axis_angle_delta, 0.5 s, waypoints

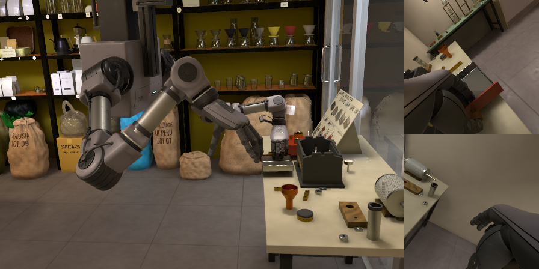R 490 -410 347, 0 0 -100, 100 1 0, 96, tips 15 -12 123, 26 105 124, 5 106 125, -16 106 122, -40 102 103. L 490 437 53, 0 1 -100, -12 99 1, 23, tips 15 -27 124, 22 -66 125, 5 -66 125, -12 -65 122, -31 -60 109. Base. Camera 696 -1316 662, -29 92 -27, 96 29 -5

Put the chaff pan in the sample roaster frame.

right position: 0.0 0.0 0.0; thumb: 0.0 0.0 0.0; index: 0.0 0.0 0.0; ring: 0.0 0.0 0.0
left position: -5.3 -5.8 0.9; rotation: -0.02 0.01 1.00 24.6; gripper: 0.9; thumb: 0.5 -4.3 -2.2; index: -0.2 2.5 -1.0; middle: 0.0 1.3 -0.5; ring: 0.0 0.6 -0.2; little: 0.0 0.2 -0.1
base: 0.0 0.0 0.0
